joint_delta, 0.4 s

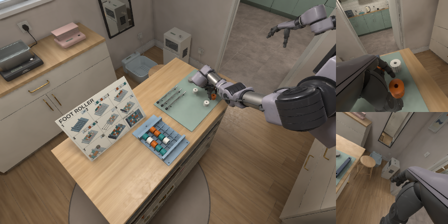R joints -30 114 127 40 -34 81, 487 -386 1201, 0 0 -100, 100 0 0, 96, tips 15 -12 123, 26 105 124, 5 106 125, -16 106 122, -40 102 103. L joints 41 -14 33 30 -72 -56, 525 -8 883, -36 -12 -92, -42 90 5, 33, tips 15 -13 124, 23 -79 126, 5 -43 74, -11 -40 66, -27 -38 60. Torso joints 781. Base. Camera -32 679 1837, 50 -29 -81, -50 -86 0

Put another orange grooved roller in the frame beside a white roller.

R500500500501500500500 L501500494500505498501t500500500i500500500m500500500r500500500l500500500 B500500500
